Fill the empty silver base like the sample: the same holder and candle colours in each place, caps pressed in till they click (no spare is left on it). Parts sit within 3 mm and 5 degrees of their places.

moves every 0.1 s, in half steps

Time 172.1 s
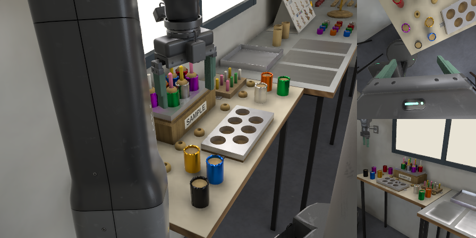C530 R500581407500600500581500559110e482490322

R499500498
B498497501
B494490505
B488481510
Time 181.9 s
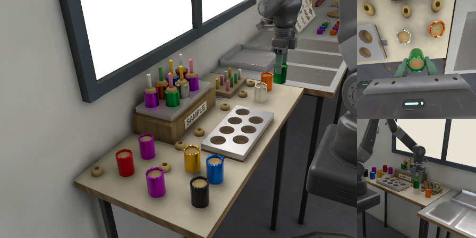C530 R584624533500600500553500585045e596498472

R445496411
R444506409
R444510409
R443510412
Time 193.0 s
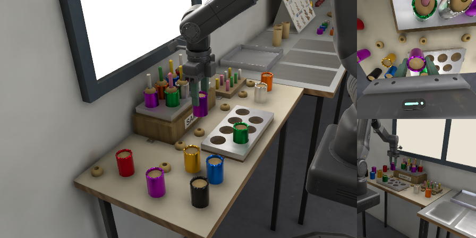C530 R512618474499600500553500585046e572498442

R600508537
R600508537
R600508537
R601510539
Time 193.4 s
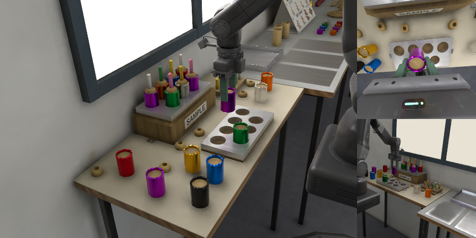C530 R534620482499600500553500585046e584494444

R598514537
R593526535
R585538531
R559546524
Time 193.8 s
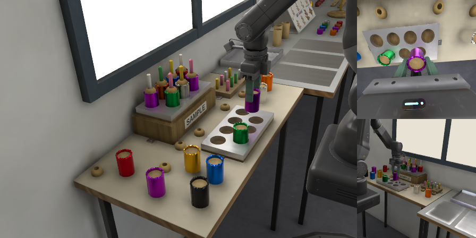C530 R553627489499600500553501585046e589493447

R532544512
R512526504
hold
hold
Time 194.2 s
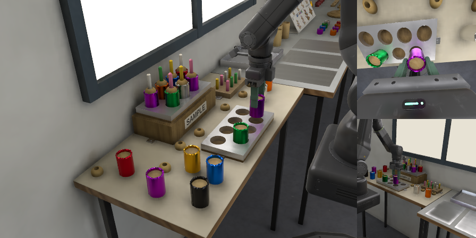C530 R556632490500600500553500585046e586495451

R499500498
hold
R500506500
R502518499
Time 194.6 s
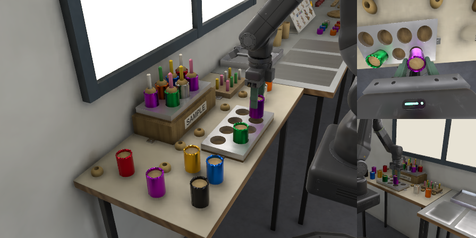C530 R555633490500600500553500585046e585495451

R501524497
R501522497
R502518499
R502518499
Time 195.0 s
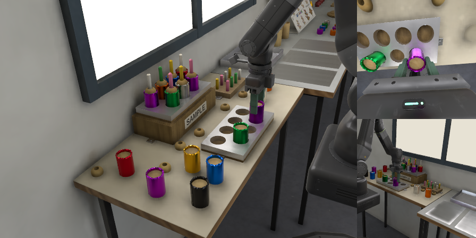C530 R556638490500600500553500585046e581497454

R502518499
R500516500
R502512499
hold
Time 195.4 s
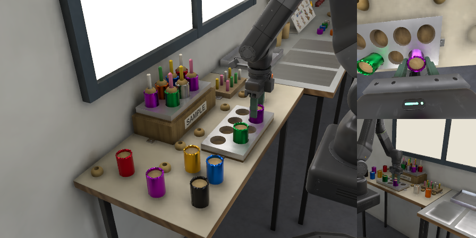C530 R556641490500600500553500585046e577498457

hold
R502502499500500500510
R502500499500500500506
hold
hold
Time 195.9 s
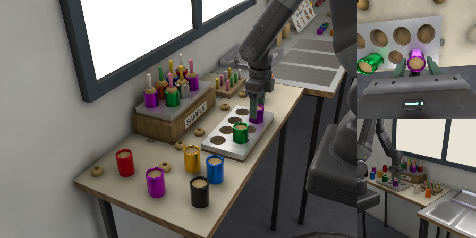C530 R556641490500600500553500585052e577498456

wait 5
R499500498
R497500499
hold
hold
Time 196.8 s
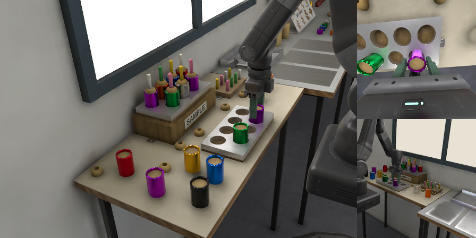C530 R555641490500600500553500585052e577499457

hold
R501474497
R503450503500500500512
R513440529
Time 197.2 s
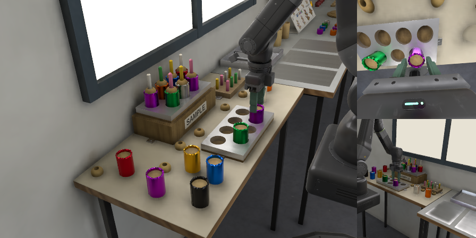C530 R556634491500600500553500585052e582496453

R522446562
R529466587
R533486599
R534498602
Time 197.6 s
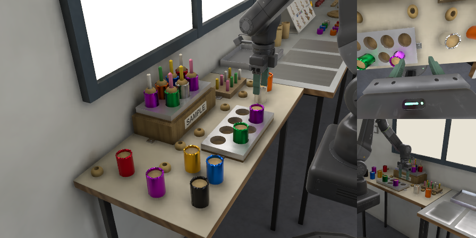C530 R562628510499600500553501585064e588495458

R534502602
R534502602
R535504604
R537504604
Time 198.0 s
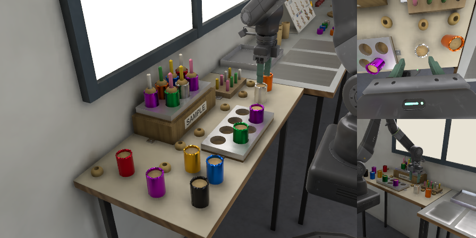C530 R570629532499600500553501585064e588500472

R536504602
R534506601
R532510597
R527514575
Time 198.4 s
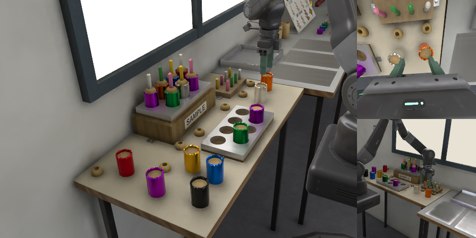C530 R577631554500600500553501585064e589507486

R518516551
R509510524
hold
R501498497
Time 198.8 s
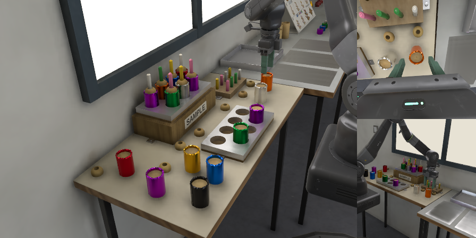C530 R579633559500600500553500585064e589510492

hold
hold
hold
R501498496
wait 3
R501520497
